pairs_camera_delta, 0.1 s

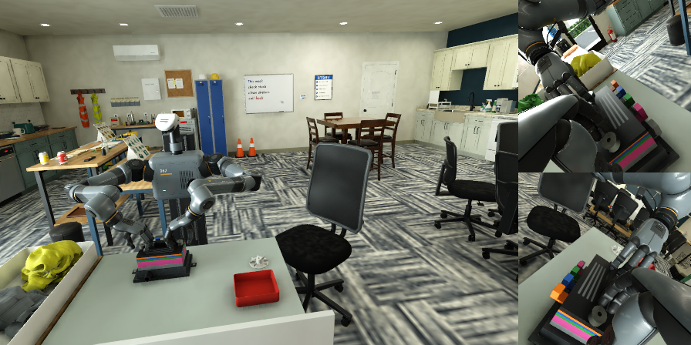R -473 290 1083, 5 93 35, 100 -8 6, 43, tips 17 16 124, 26 75 125, 6 76 125, -15 76 121. L -315 278 1100, -1 94 33, 100 -1 6, 43, tips 17 -16 124, 26 -77 125, 6 -76 125, -15 -76 121. Base. Camera 1491, -4 -96 -28

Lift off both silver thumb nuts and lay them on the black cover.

R: position x=+3 y=-2 z=+4 rotation rx=-1.9 ry=+6.0 rz=+3.1 grip=-20 thumb thumb_x=+0 thumb_y=+11 thumb_z=+0 index index_x=-1 index_y=-12 index_z=+0 middle middle_x=+0 middle_y=-12 middle_z=+0 ring ring_x=+1 ring_y=-12 ring_z=+0 | L: position x=-4 y=-1 z=+5 rotation rx=-1.9 ry=+6.7 rz=+0.5 grip=-20 thumb thumb_x=+0 thumb_y=-11 thumb_z=+0 index index_x=-1 index_y=+13 index_z=+0 middle middle_x=+0 middle_y=+12 middle_z=+0 ring ring_x=+1 ring_y=+12 ring_z=+0 | base forward=+0 left=+0 turn_left=+0.0
